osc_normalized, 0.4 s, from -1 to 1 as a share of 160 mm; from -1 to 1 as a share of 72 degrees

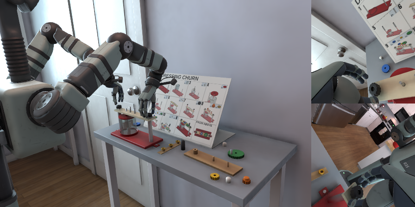R 472 -152 144, -1 1 -100, -98 -17 1, 37, tips 12 15 105, 20 64 105, 5 64 105, -8 34 55. L 473 68 165, 0 0 -100, -87 -49 0, 38, tips 12 -14 104, 20 -64 106, 5 -65 105, -8 -34 55. Base. Camera -184 -902 469, 66 70 -27, 72 -69 -7

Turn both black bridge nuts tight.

[0.000, 0.002, 0.000, 0.000, 0.000, 0.000, 0.10, 0.000, 0.000, 0.000, 0.000, 0.000, 0.000, 0.000, 0.000, 0.000, 0.000, 0.000, 0.000, 0.006, 0.006, -0.066, 0.001, -0.006, 0.007, 0.05, 0.000, 0.000, 0.000, 0.000, 0.000, 0.000, 0.000, 0.000, 0.000, 0.000, 0.000, 0.000, 0.000, 0.000, 0.000]
